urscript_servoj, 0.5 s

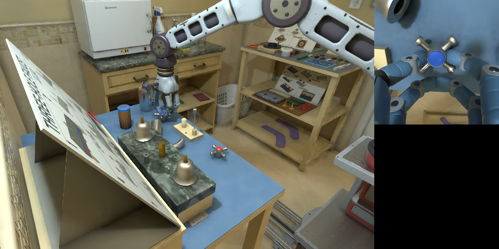R joints 61 59 59 0 62 24, 634 -645 33, 0 0 -100, 9 -100 0, 20, tips 18 -18 146, 18 18 147, -18 5 143, -18 -6 142. Torso joints 404. Base. Camera 1054 41 467, -52 -68 -52, -81 59 3
servoj([1.0729, 1.0299, 1.0352, -0.0036, 1.0800, 0.4121])
rq_move(215)
set_thumb([0.018, -0.018, 0.146])
set_index([0.018, 0.018, 0.147])
set_middle([-0.018, 0.005, 0.143])
set_ring([-0.018, -0.006, 0.142])
set_torso([0.404])
set_base([0.000, 0.000, 0.0000])

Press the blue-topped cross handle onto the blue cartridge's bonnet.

servoj([0.9710, 0.9195, 1.0705, -0.0068, 1.1548, 0.2496])
rq_move(244)
set_thumb([0.018, -0.001, 0.140])
set_index([0.018, -0.007, 0.136])
set_middle([-0.018, -0.007, 0.137])
set_ring([-0.018, 0.006, 0.136])
set_base([0.000, 0.000, -0.0001])
